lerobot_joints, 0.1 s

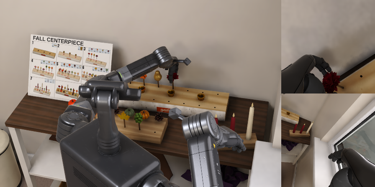R joints 46 127 23 131 136 -85 45, 188 -262 460, 0 0 -100, 100 0 0, 96, tips 15 -12 123, 21 106 124, 4 106 125, -13 107 122, -28 104 102. L joints 73 37 -58 60 34 -71 51, 686 383 135, 7 5 -100, -86 -51 -8, 50, tips 15 -14 124, 24 -79 125, 6 -78 125, -10 -43 56, -22 -42 51. Torso joints 287. Base. Camera -560 -802 1446, 51 58 -63, 72 -69 -6
{"right_j1.pos": 45.7, "right_j2.pos": 127.0, "right_j3.pos": 22.9, "right_j4.pos": 130.8, "right_j5.pos": 136.3, "right_j6.pos": -85.2, "right_j7.pos": 44.6, "right_grip.pos": 100, "right_thumb_x.pos": 15.0, "right_thumb_y.pos": -12.1, "right_thumb_z.pos": 123.1, "right_index_x.pos": 21.1, "right_index_y.pos": 105.7, "right_index_z.pos": 124.2, "right_middle_x.pos": 3.9, "right_middle_y.pos": 106.3, "right_middle_z.pos": 125.3, "right_ring_x.pos": -12.5, "right_ring_y.pos": 106.7, "right_ring_z.pos": 121.6, "right_little_x.pos": -28.2, "right_little_y.pos": 104.4, "right_little_z.pos": 102.2, "left_j1.pos": 72.6, "left_j2.pos": 36.8, "left_j3.pos": -57.9, "left_j4.pos": 60.3, "left_j5.pos": 34.5, "left_j6.pos": -70.9, "left_j7.pos": 51.0, "left_grip.pos": 52, "left_thumb_x.pos": 15.0, "left_thumb_y.pos": -13.6, "left_thumb_z.pos": 124.3, "left_index_x.pos": 23.8, "left_index_y.pos": -78.9, "left_index_z.pos": 125.3, "left_middle_x.pos": 5.9, "left_middle_y.pos": -77.8, "left_middle_z.pos": 125.5, "left_ring_x.pos": -10.5, "left_ring_y.pos": -42.6, "left_ring_z.pos": 56.1, "left_little_x.pos": -22.1, "left_little_y.pos": -42.0, "left_little_z.pos": 51.0, "t1.pos": 287.4, "forward.pos": 0.0, "left.pos": 0.0, "turn_left.pos": 0.0}

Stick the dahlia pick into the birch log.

{"right_j1.pos": 45.7, "right_j2.pos": 127.0, "right_j3.pos": 22.9, "right_j4.pos": 130.8, "right_j5.pos": 136.3, "right_j6.pos": -85.2, "right_j7.pos": 44.6, "right_grip.pos": 100, "right_thumb_x.pos": 14.9, "right_thumb_y.pos": -12.0, "right_thumb_z.pos": 123.1, "right_index_x.pos": 21.1, "right_index_y.pos": 105.6, "right_index_z.pos": 124.3, "right_middle_x.pos": 3.9, "right_middle_y.pos": 106.3, "right_middle_z.pos": 125.3, "right_ring_x.pos": -12.6, "right_ring_y.pos": 106.7, "right_ring_z.pos": 121.6, "right_little_x.pos": -28.2, "right_little_y.pos": 104.3, "right_little_z.pos": 102.2, "left_j1.pos": 72.0, "left_j2.pos": 36.7, "left_j3.pos": -57.9, "left_j4.pos": 60.2, "left_j5.pos": 34.2, "left_j6.pos": -70.3, "left_j7.pos": 51.3, "left_grip.pos": 36, "left_thumb_x.pos": 15.3, "left_thumb_y.pos": -24.5, "left_thumb_z.pos": 123.3, "left_index_x.pos": 23.5, "left_index_y.pos": -74.3, "left_index_z.pos": 125.0, "left_middle_x.pos": 5.9, "left_middle_y.pos": -73.2, "left_middle_z.pos": 124.0, "left_ring_x.pos": -10.7, "left_ring_y.pos": -42.8, "left_ring_z.pos": 56.0, "left_little_x.pos": -21.5, "left_little_y.pos": -41.6, "left_little_z.pos": 51.3, "t1.pos": 287.4, "forward.pos": 0.0, "left.pos": 0.2, "turn_left.pos": 0.0}
